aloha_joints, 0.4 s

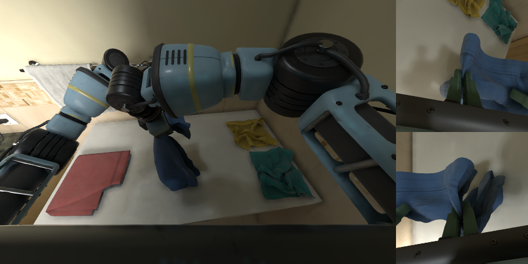R joints 121 -10 -100 81 -94 91 -24, 453 102 1093, 38 -18 -91, -86 -43 -27, 6. L joints 83 25 -42 70 87 -97 -25, 584 147 1093, -1 -58 -81, -88 -38 28, 6. Torso joints 491. Base. Head 0 46. Camera 130 1 1416, 70 0 -72, 0 -100 0
[1.447, 0.444, -0.734, 1.217, 1.518, -1.693, -0.435, 0.05, 2.113, -0.174, -1.738, 1.417, -1.634, 1.587, -0.424, 0.06, 0.491, 0.000, 0.000, 0.000, -0.001, 0.801]

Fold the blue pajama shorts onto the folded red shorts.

[1.440, 0.452, -0.733, 1.213, 1.518, -1.692, -0.449, 0.06, 2.105, -0.187, -1.738, 1.399, -1.639, 1.580, -0.425, 0.04, 0.491, 0.000, 0.000, 0.000, -0.001, 0.802]
